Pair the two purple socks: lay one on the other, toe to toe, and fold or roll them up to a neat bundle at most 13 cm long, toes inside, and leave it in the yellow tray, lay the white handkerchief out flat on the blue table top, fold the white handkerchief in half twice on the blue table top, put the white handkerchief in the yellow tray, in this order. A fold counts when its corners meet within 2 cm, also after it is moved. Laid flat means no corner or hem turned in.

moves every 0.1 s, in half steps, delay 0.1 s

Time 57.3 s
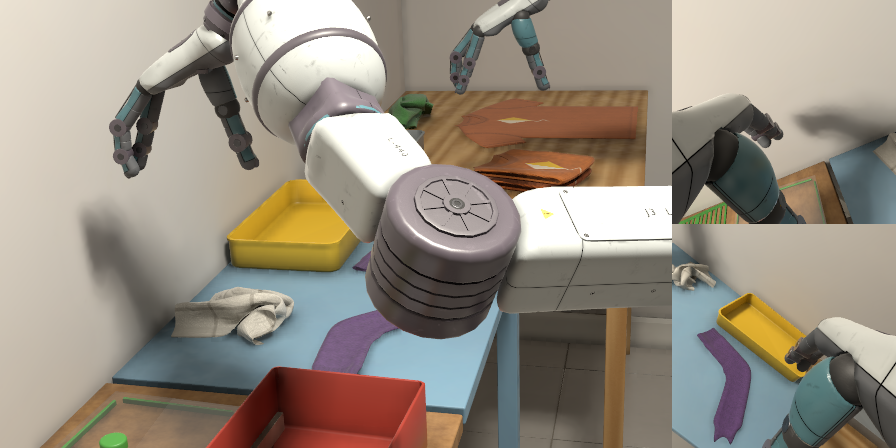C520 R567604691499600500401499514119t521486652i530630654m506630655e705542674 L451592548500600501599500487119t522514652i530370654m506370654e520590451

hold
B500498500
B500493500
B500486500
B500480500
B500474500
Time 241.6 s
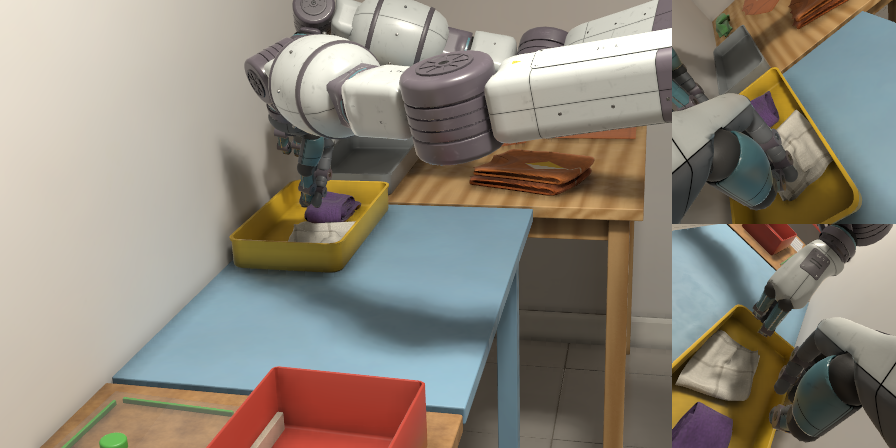C520 R474630708485599504472500404015t522540653i529575654m506575655e590603710 L479641662494600494471493404004t518452651i532431655m505425655e532581548

L490480495510498491500t501504501i500496500m500500499e495492491
Li499498500
L500502500
Lt501500500i499500500
Rt500498500i500502500m500503500 L500500500502500499500t501502500i499498499m501498500
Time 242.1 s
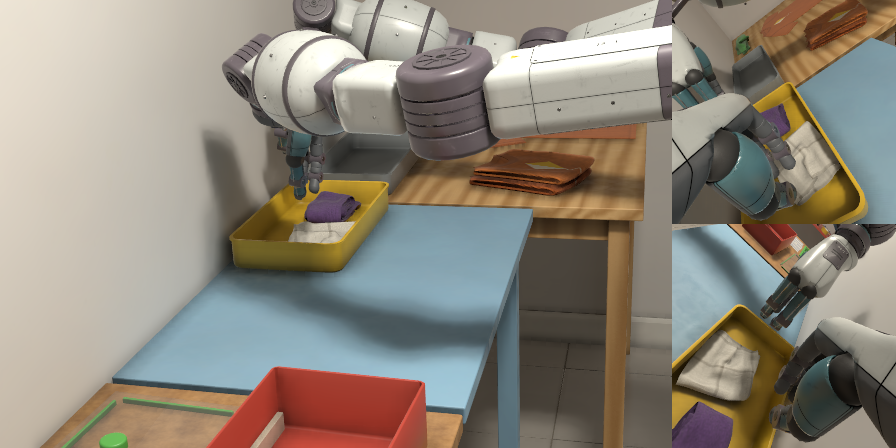C520 R474630708485599504472500404015t522540653i529575654m506575655e590603710 L478637661500600500472500404015t519460653i531424655m505424655e531580547

Rt500495500i500506500m500506500 L496504495508500498500t501505500i499495499m501494500
Rt500491500i500509500m500509500 L491508490515500496500t501508501i499492500m501491500
Rt500489500i500511500m500510500 L487514485524500491500t501510501i499490500m500490500
R499498498 L484516482532500489500i499492500m500493500
Rm500504500 L481520478537500489500
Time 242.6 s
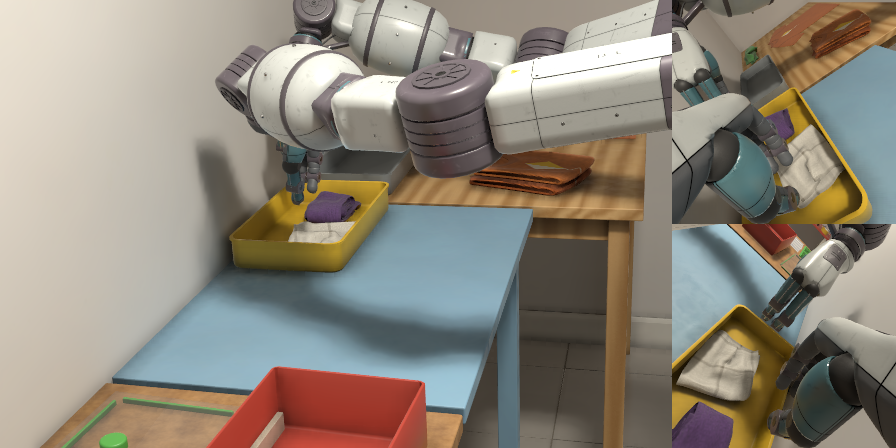C520 R474630708485599504472500404035t522530653i529586654m506586655e590603710 L476639660504599514473515405034t521469653i530415655m506414654e531589540

R500498500 L482520480537500489500t500502500i500498500
L484520480535500490500e512558476
R501498502 L485518484535500490500e515552485
L485516484529500492500e515544494
L490514488521500494500e512536499
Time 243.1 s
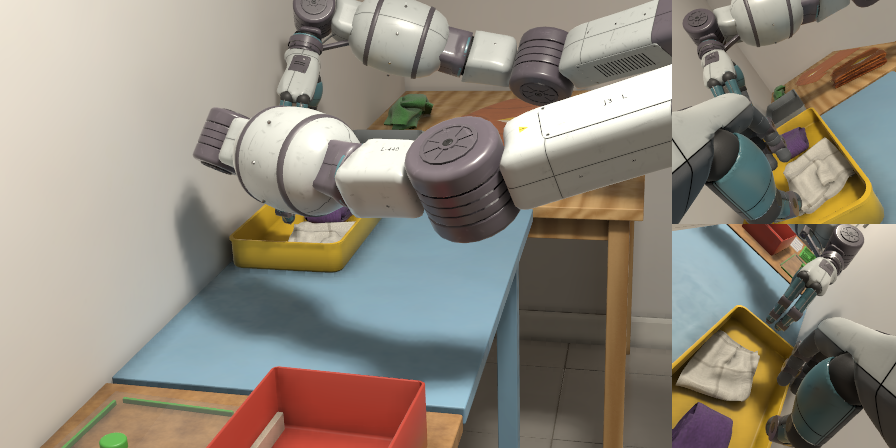C520 R474629708485599504472500404040t522528653i530589654m506588655e590603710 L472643655513588545475547415040t521472653i530412655m506412655e535604534

L496508495512500497500
hold
R500498500
L500500500
R501500502 L501502504498500501500
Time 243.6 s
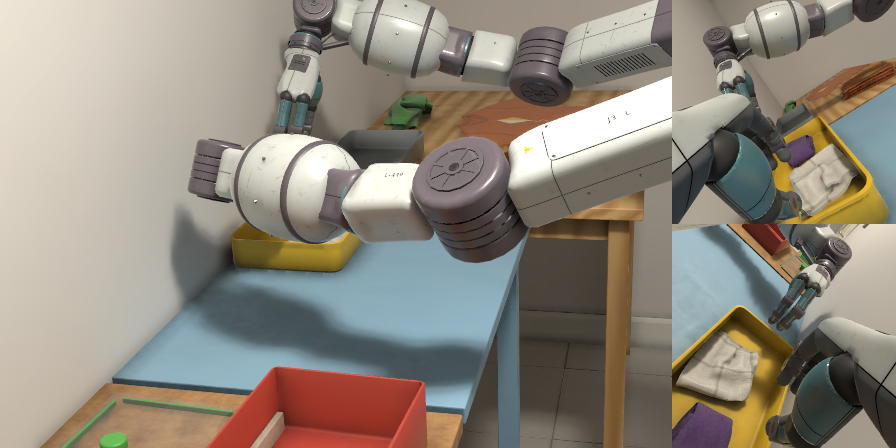C520 R474629708485599504472500404040t522528653i530589654m506588655e590603710 L471644655515585551476553419040t521472653i530412655m506412655e536606534

R504498515 L510508528495500510500
R511494532 L524514555489498520500
R519490551 L534516575484496525500e497486520
R524490560 L536518583482496530500e496476528
R520490555 L534522582484498530500e498476536
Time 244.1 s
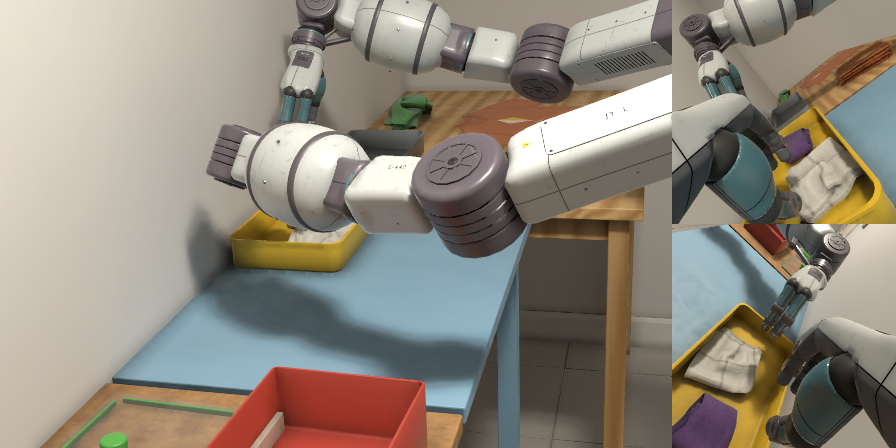C520 R477628716485599504472500404040t522528653i530589654m506588655e592600713 L475648667501590543471541414040t521472653i530412655m506412655e536603539

R514492540 L531528570486498525500e500482537
R506494519 L519540544492498517500e501486527
R502496506 L507550517496498507500e502490514
R499502498502500499500 L500552500e502498508
R499502498 L498542499e504508507
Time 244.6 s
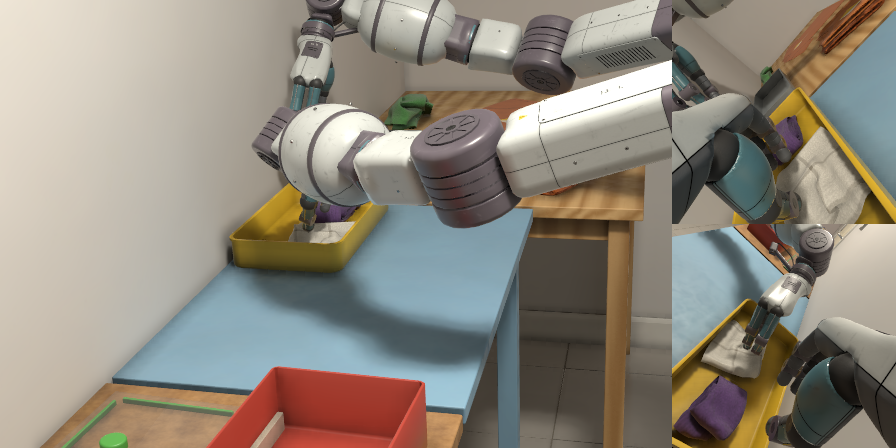C520 R480626724485599504472500404040t522528653i530589654m506588655e592599714 L480659679486593534467528410040t521472653i530412655m506412655e536600546

L494530500e507512510
L492522502e509510516
L483510505
L473506506
L465506508t500502500
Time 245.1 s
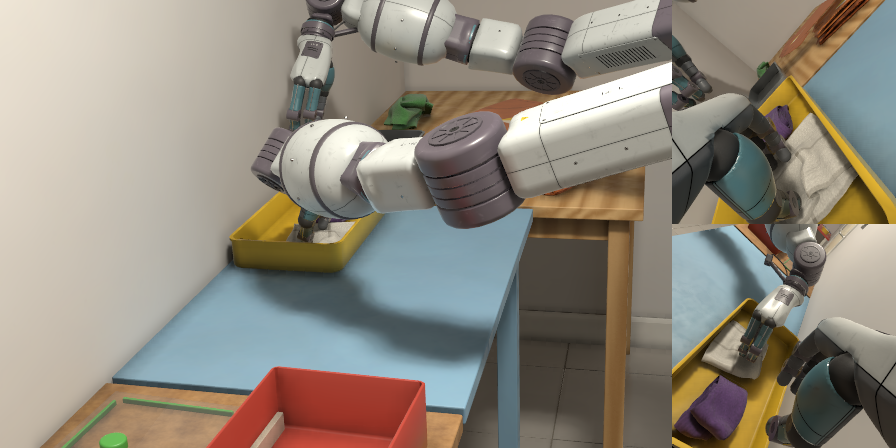C520 R480626723485599505472500404040t522528653i530589654m506588655e592599714 L476664680486593534467528410038t521470653i530412655m506412655e538601552

L465504508
L473496508t501503500
L484484503t501504500
L497464490495500497500
L505450474487498491500t499500500
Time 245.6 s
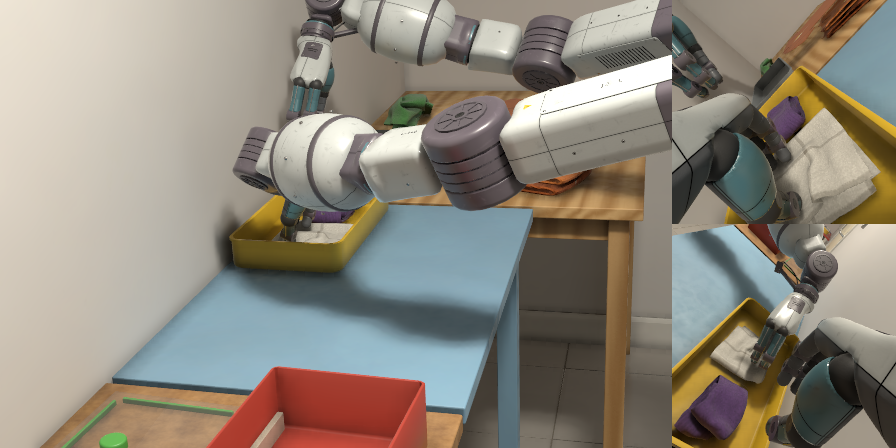C520 R480626724485599505472500404040t522528653i530589654m506588655e592599714 L471662681487593534467528410041t522473653i530412655m506412655e539598559

L512438461479498485500t499499500e472442468
L518436455474498481500e474432474
L519438457474498481500t500499500e480436483
L516448462477498484500
L510468476487498489500
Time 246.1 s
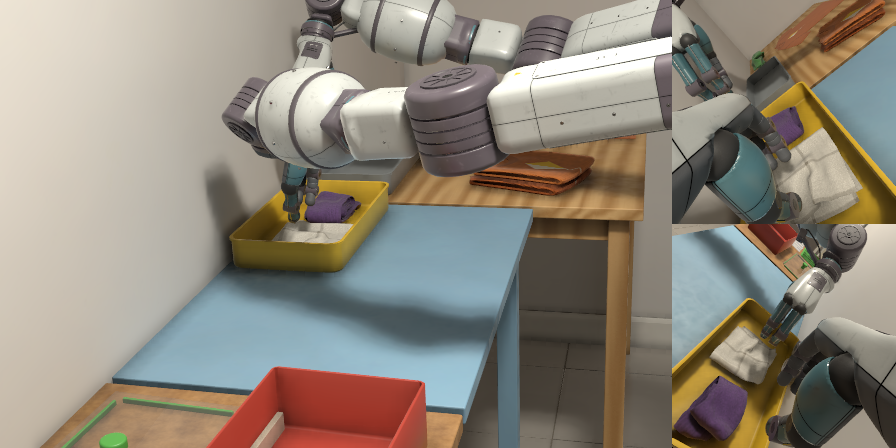C520 R480626723485599505472500404040t522528653i530589654m506588655e592599714 L475646670499599514472514405040t521472653i530412655m506412655e533583552

L504490493494500495500
hold
hold
R516496499t500499500i500501500m500502500 L506490486t500502500i500498500m500498500
R533490499t500495500i500505500m500505500 L513476467t500506500i500495500m500494500
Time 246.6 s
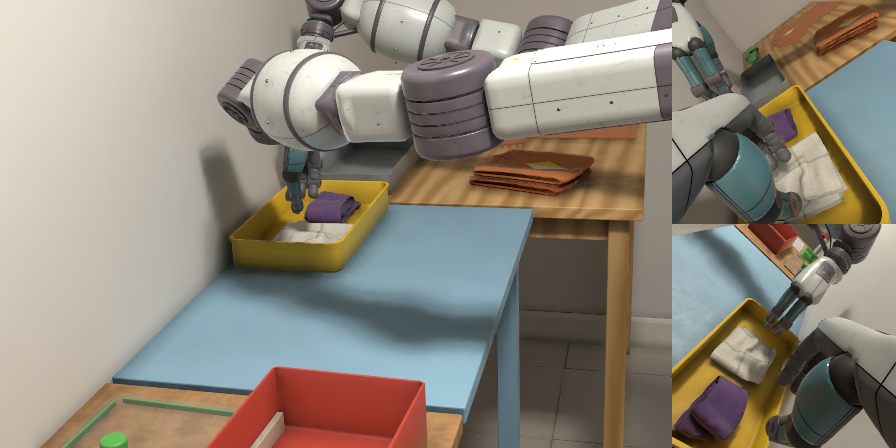C520 R480626723485599505472500404041t522528653i530589654m506588655e594599715 L477643668503599510472510405040t521472653i530412655m506412655e532581550

R551484498t500492500i500508500m500508500 L518464447t500509500i500492500m500491500
R563480496t500489500i500510500m500510500 L523456435t500510500i500490500m500490500
R572480498t500492500 L525452428e482472401
R574480497 L527448428e486464402
R572480498 L525450428
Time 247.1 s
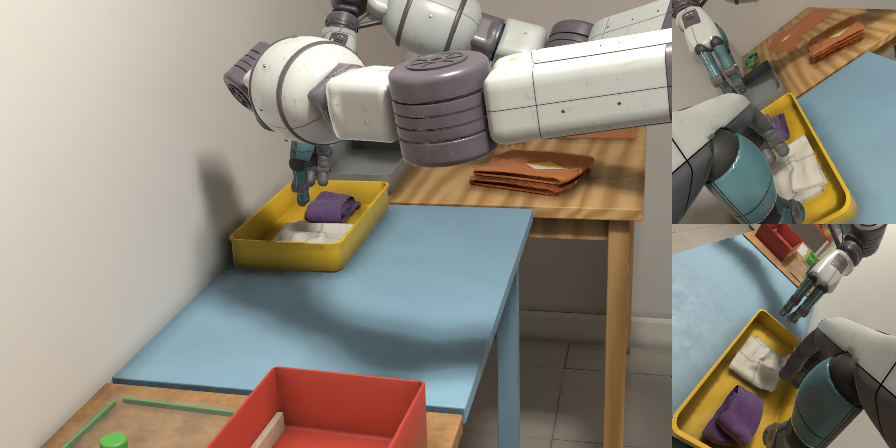C520 R496622723485599505472501404063t521517653i530599654m506600655e611603724 L482632652502599510472510404063t521483653i530400655m506400655e527575525

R566484500 L524456433
R554486499e555492526 L519464444
R539490499 L513474459
R521494500 L507486479
hold
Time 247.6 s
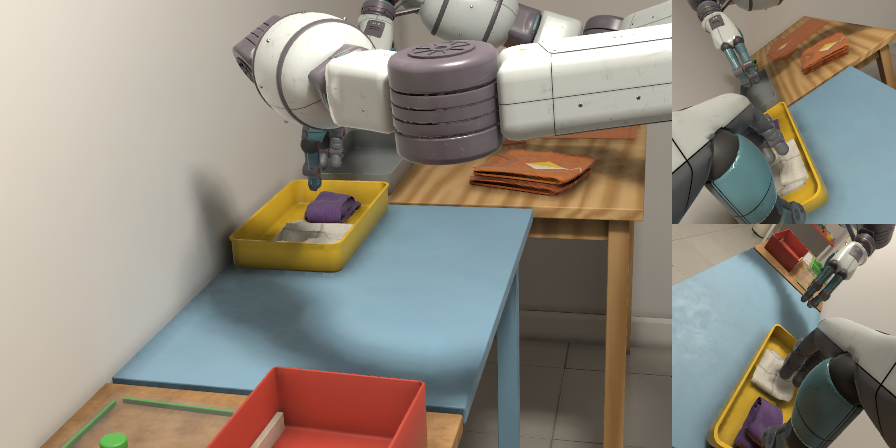C520 R511617722485599505472501404064t521516653i530600654m506600655e624602730 L488622637502599510472511405064t521484653i530400655m506400655e527571509

hold
L498502501
hold
hold
hold
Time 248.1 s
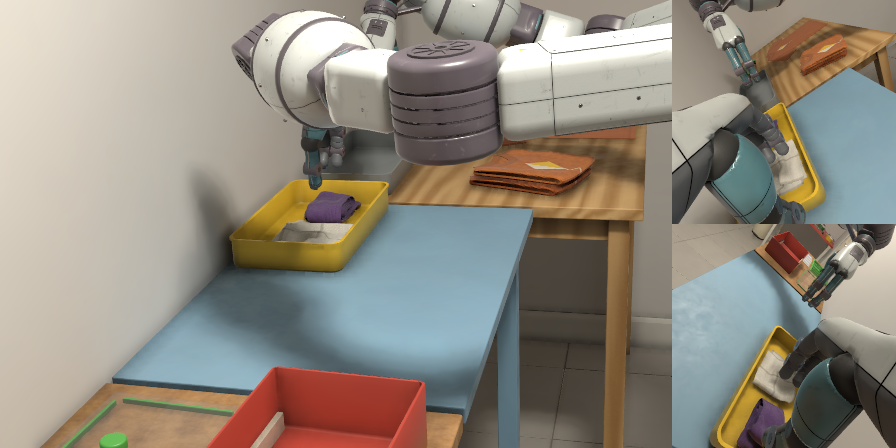C520 R511617722485599505472500404064t521516653i530600654m506600655e624602730 L488622637503599510472510405064t521484653i530400655m506400655e527571509

hold
hold
hold
hold
hold
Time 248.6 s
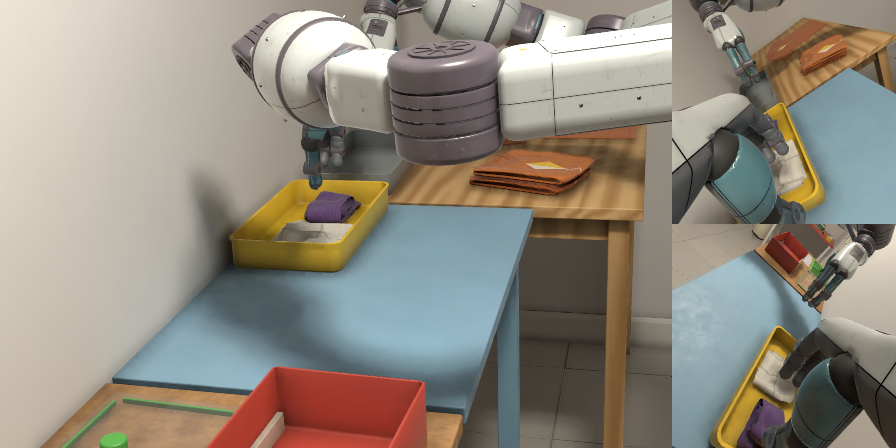C520 R511617722485599505472500404064t521516653i530600654m506600655e624602730 L488622637503599510472510405064t521484653i530400655m506400655e527571509

hold
hold
hold
hold
hold
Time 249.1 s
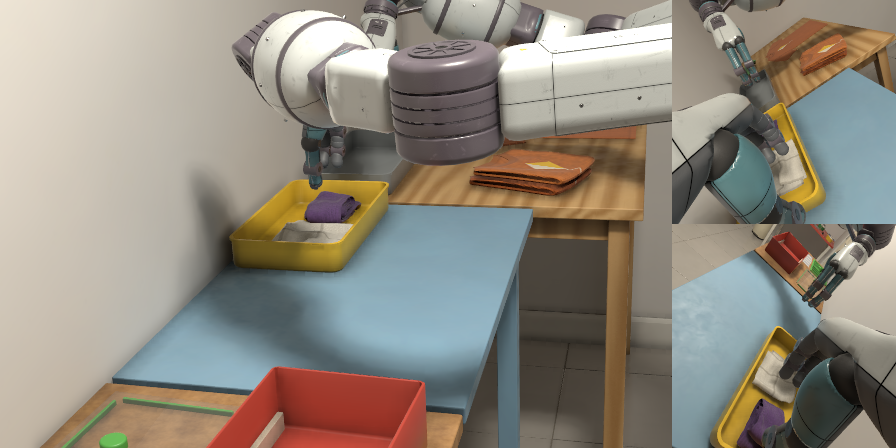C520 R511617722485599505472500404064t521516653i530600654m506600655e624602730 L488622637503599510472510405064t521484653i530400655m506400655e527571509

done
